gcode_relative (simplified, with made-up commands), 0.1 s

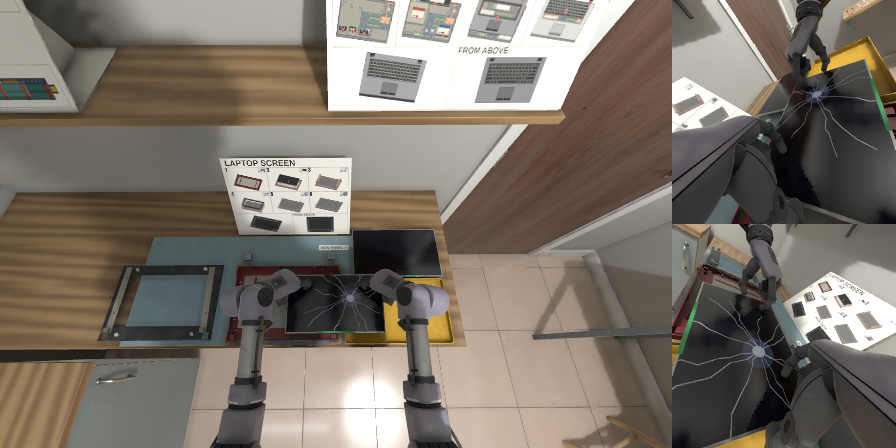R 387 -126 63, 0 9 -100, 62 78 7, 39, tips 15 9 116, 24 83 117, 5 43 74, -11 40 66, -27 38 59. L 386 132 64, 0 -9 -100, -64 77 -7, 39, tips 15 -9 116, 24 -83 117, 5 -43 74, -11 -40 66, -27 -38 59. Base. Head 0 64. Camera 222 0 917, 43 0 -90, 0 -100 0

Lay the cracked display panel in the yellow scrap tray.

T1 G91 G1 X0.0 Y0.0 Z0.0 A0.0 B0.0 C0.0 S24.0
T2 G91 G1 X0.0 Y0.0 Z0.0 A0.0 B0.0 C0.0 S24.0
M100 (base) -2.0 -28.1 0.0
